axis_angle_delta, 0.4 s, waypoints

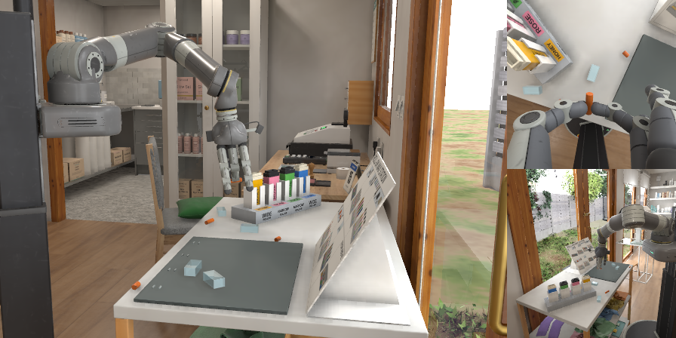R 471 -127 157, 12 -3 -99, -28 -96 0, 5, tips 0 -19 158, 30 100 174, 0 9 160, -30 100 173. Base. Camera -69 -1455 438, 41 90 -17, 91 -41 1

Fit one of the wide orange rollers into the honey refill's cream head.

position: 6.3 6.1 1.6; rotation: -0.08 0.00 1.00 27.9; gripper: 0.0; thumb: 0.0 0.3 -0.2; index: 0.0 0.0 -0.1; middle: 0.0 -0.4 -0.3; ring: 0.0 0.0 0.0
base: 0.0 0.0 0.0
